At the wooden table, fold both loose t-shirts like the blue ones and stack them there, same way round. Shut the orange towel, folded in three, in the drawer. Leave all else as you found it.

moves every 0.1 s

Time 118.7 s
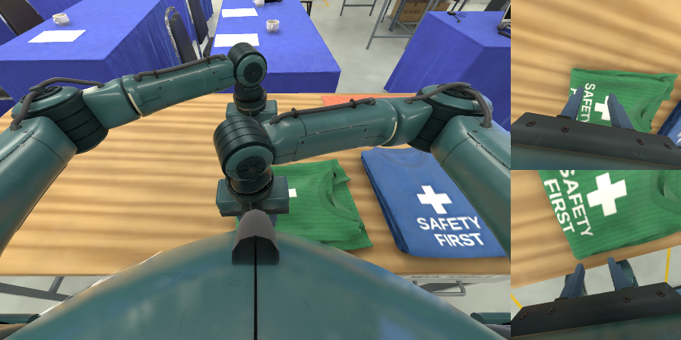C552 R500598296509600500600491499043e568548315 L500600349508600500600492499044e428548315 E500552

B498536499
B499535499
B499534499
B499532499
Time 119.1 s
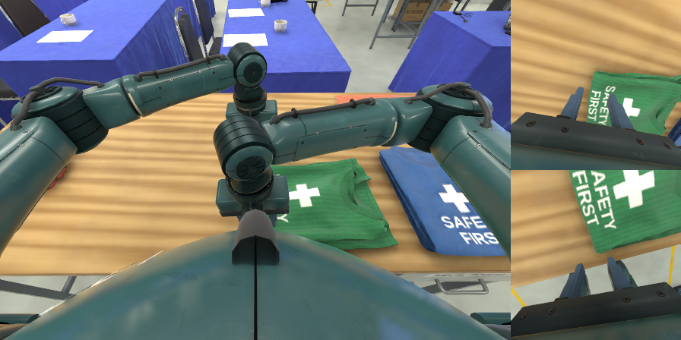C552 R500598296509600500600491499043e568548315 L500600349508600500600492499044e428548315 E500552

B499530499
B499527500
B499524500
B499521500
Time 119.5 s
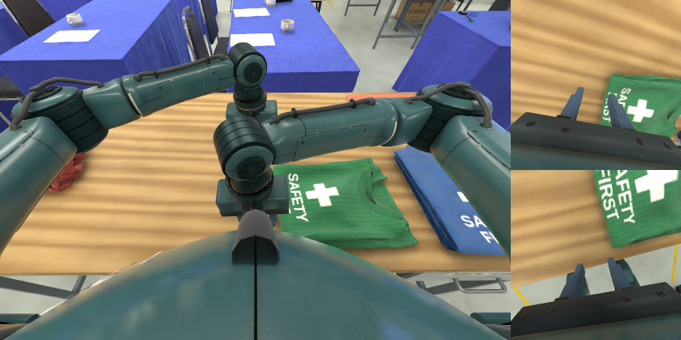C552 R500598296509600500600491499043e568548315 L501600349508600500600492499044e429548315 E500552

B500518499
B500515499
B500511500
B499507500
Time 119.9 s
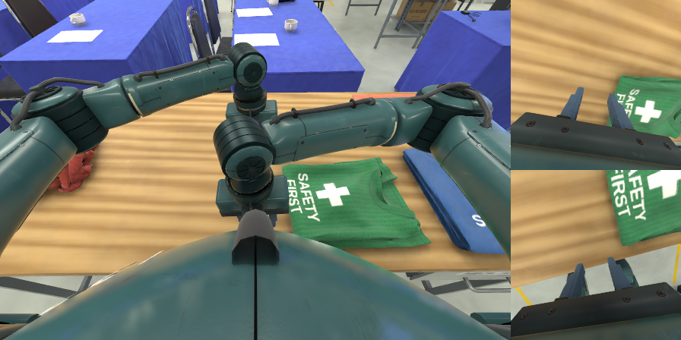C552 R500598296509600500600491499043e568548315 L501600349508600500600492499044e429548315 E500552

B500504500
hold
hold
hold
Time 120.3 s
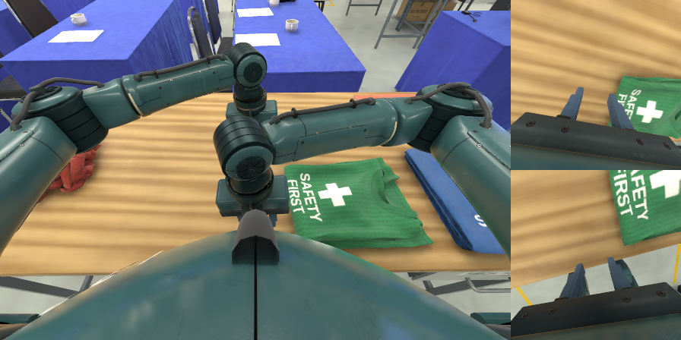C552 R500598296509600500600491499043e568548315 L500600349508600500600492499044e428548315 E500552

hold
hold
R500501500500500499500 L500501500500500499500
R502504501501499493500e488490503 L501504500500500493500
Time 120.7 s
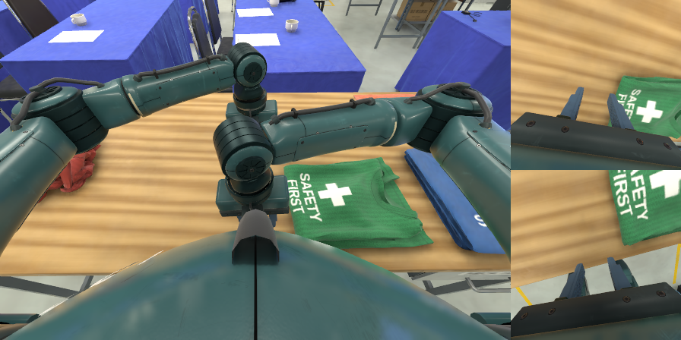C552 R500598296509600500600491499043e568548315 L500600349509600500600491499044e428549315 E500552

R504508502502499487503e478481505 L502509500500499487500
R505511503503499484500e471480504 L503512499500499484500
R507512503503499483500e472481503 L506512499500500483500
R510512502502498484500e473482501 L508513500500500483500
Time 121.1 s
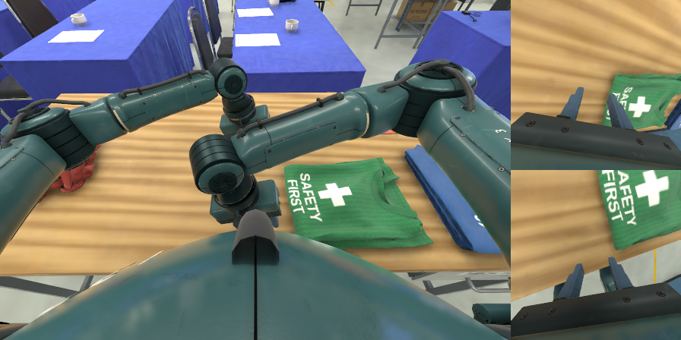C552 R502603297531595504595469500046e557540317 L502604348531595500595469499044e420556311 E500552

R511513501502498484500e472484500 L509514500500499484500
R511514501502499484500e471489498 L510515500500499484500
R512514501502499484500e470493496 L511515500500500483500
R514515501503498485500e474500496 L513516500500500483500
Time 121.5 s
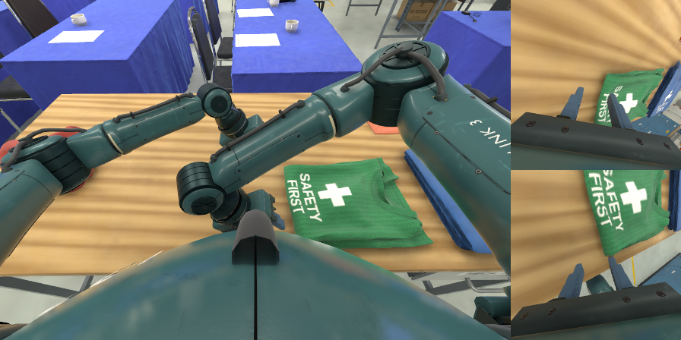C552 R507609298553584508584446500046e544535316 L507611348553585500585447500044e415566306 E500552

R515517500503498485500e479508496 L514517500500500483500e498513493
R517518499503498486500 L517518501500500483500e503525487
R518517500502497487500 L518518502500499485500
R512511500501498492500 L512512500500499491500
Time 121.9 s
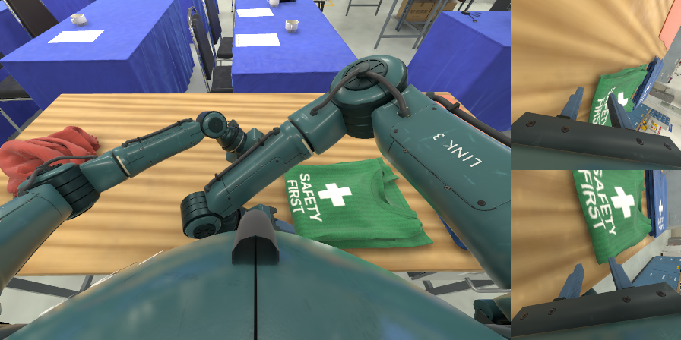C552 R515617298570570513571429501046e537540314 L514619348572569500569428501044e416577300 E500552

hold
L500500500500500499500
hold
hold
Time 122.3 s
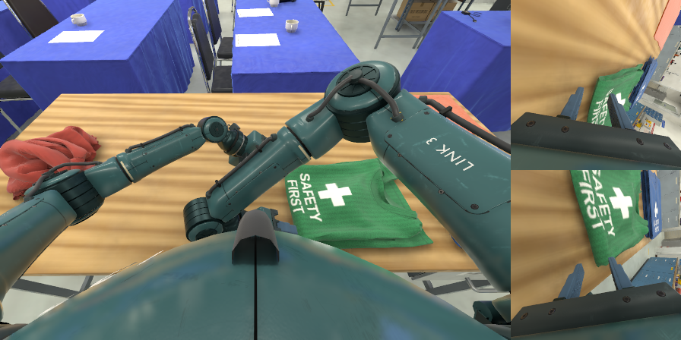C552 R516618298572568514569428501046e536540314 L515620348574567500567426501044e417578299 E500552

R504503498 L505503497
R508506496 L510506495
R510506496 L512506495
R510504497 L512504496
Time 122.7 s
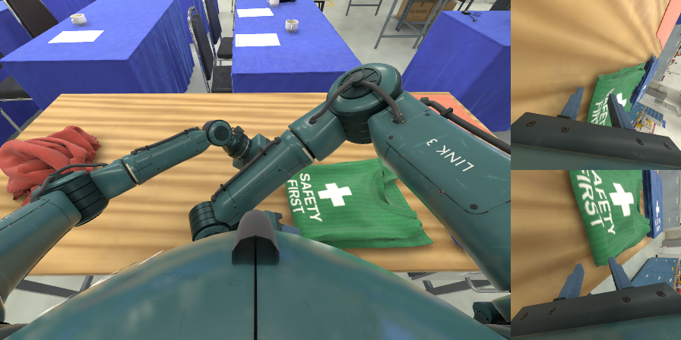C552 R519620297571569514569428501046e538541315 L518622347574567500567426500044e419579299 E500552

R511502498 L512503498
R512501499 L513502499
R513500499 L514500499
R513500500 L512500500
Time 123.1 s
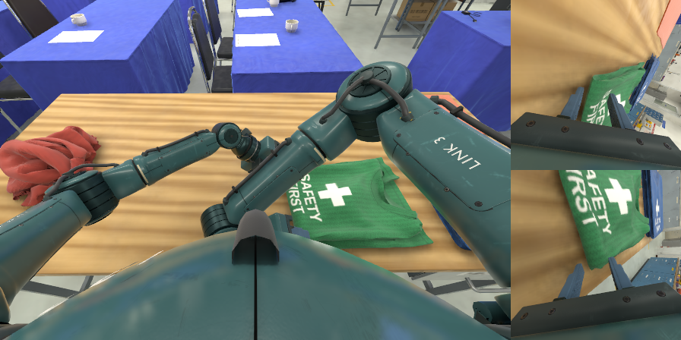C552 R524620296571569514569428501046e541541316 L524622346574567500567426501044e423580300 E500552

R508500500 L507500500
L502500500
hold
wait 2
R501501500500500500494 L501501500500500500495
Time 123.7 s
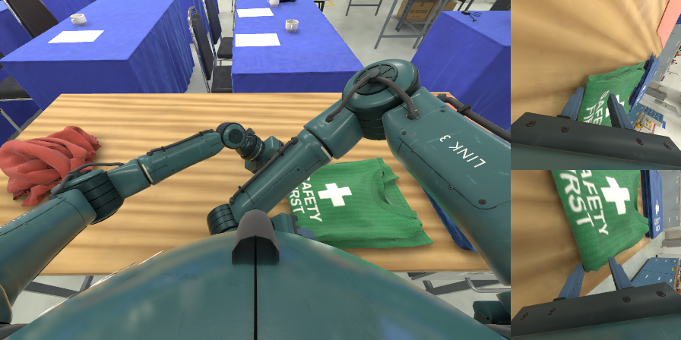C552 R526620296571569514569428500046e543541316 L526622346574567500567426501044e425580301 E500552

R502502500500500500487 L502502500500500500488
R503503500 L503503500
R503503500500500500489 L503503500500500500492
R503502500 L503503500
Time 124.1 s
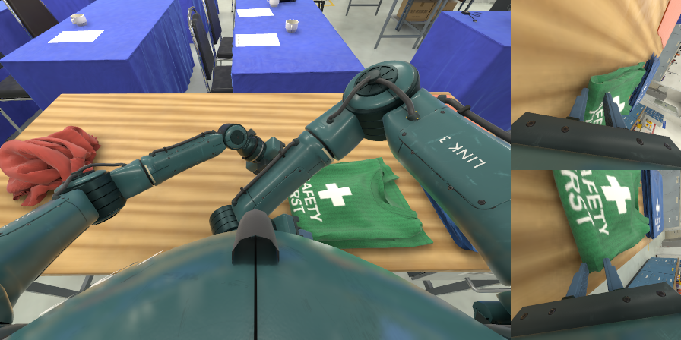C552 R527621296571569514569428500026e544541316 L527623346574567500567426500027e426580301 E500552

R503502500500500500494 L502503501500500500493
R503503500 L502503501
R502503500500500500493 L503502500500500500493
R502503500 L503502500
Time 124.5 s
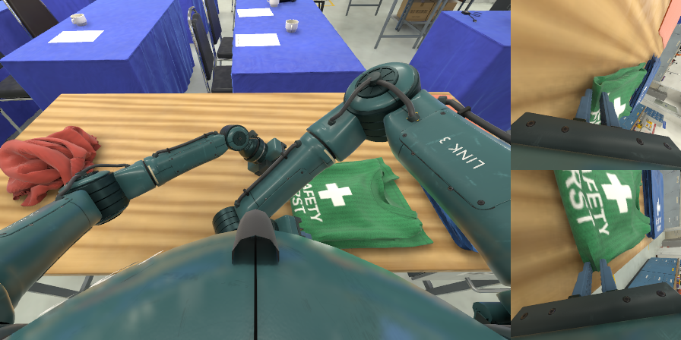C552 R528622296571569514569428500016e544542316 L528624346574567500567426500016e427581301 E500552

R503502500500500500495 L503503500500500500495
R503502500 L503503500
R503503500 L502503500
R503503500 L502503500
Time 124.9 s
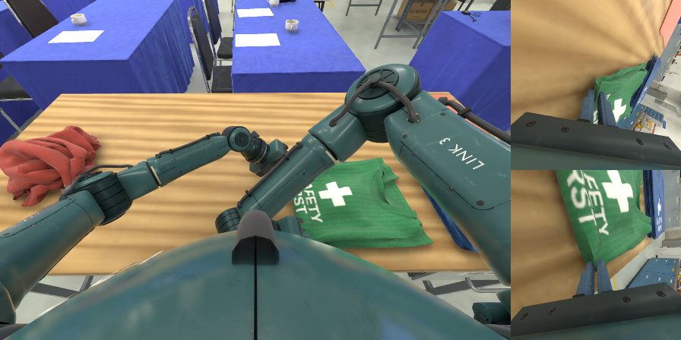C552 R529624296571568514569428500007e545542316 L529625346574567500567426500008e428581301 E500552

R503502500 L503503500
L502503500
hold
R500501500
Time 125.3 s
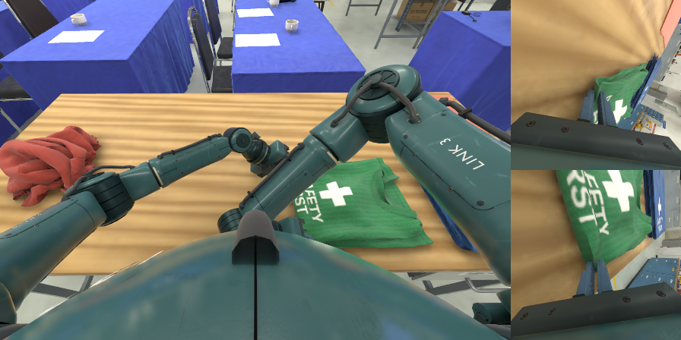C552 R530624296572568514569428500007e545543316 L530626346575567500567425500009e429581301 E500552

hold
hold
hold
L500501501
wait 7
R501499500 L501499500
R502490500 L502490500
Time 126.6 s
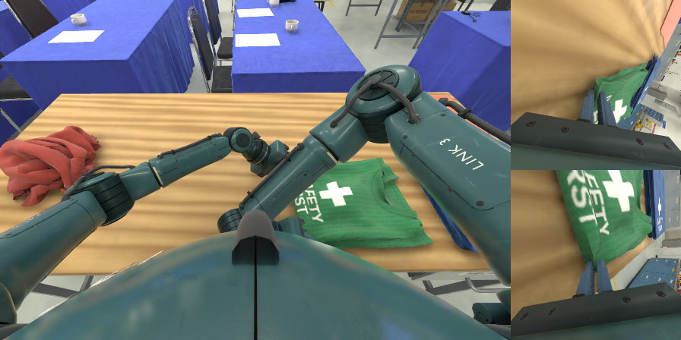C552 R530624296572568514569428500007e545542316 L530626346575567500567425500009e429581301 E500552

R504480500500500501500 L504481500500500501500
R506475500500500502500 L506476500500500502500
R507475500500500502500 L507475499500500503500
R507476500500500502500e514478501 L508475499500500503500
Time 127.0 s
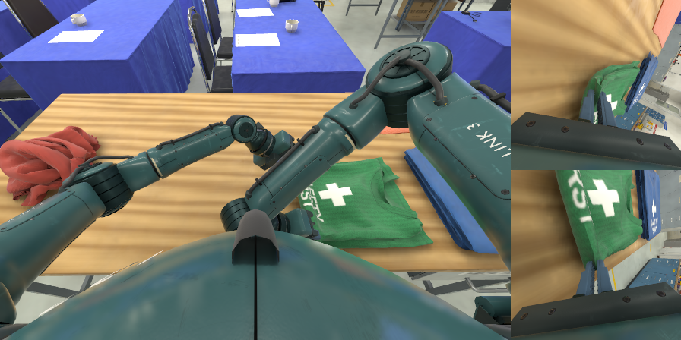C552 R532614296570570515571429501007e551535317 L532616346573569500569427501008e429577304 E500552

R508476500500501503500e515477500 L508475500500500502500e504484511
R509477500500501503500e518477499 L509476500500500502500
R509477500500500503500e515474497 L509477500500500503500
R510477499500500502500e512468495 L510477499500500503500
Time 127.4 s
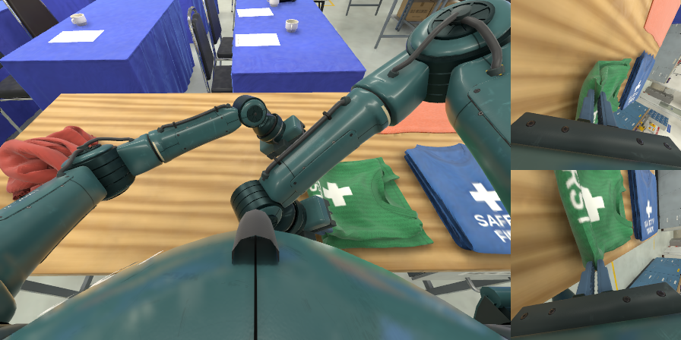C552 R536604296566574514574433500007e558524316 L536606346570571500571430501008e432570308 E500552

R511477499500500502500e515471494 L511477499500500503500
R512478499500500503500e521477493 L511477500500500503500
R511480500 L511479500
R507487500500501501500 L507488500500500501500
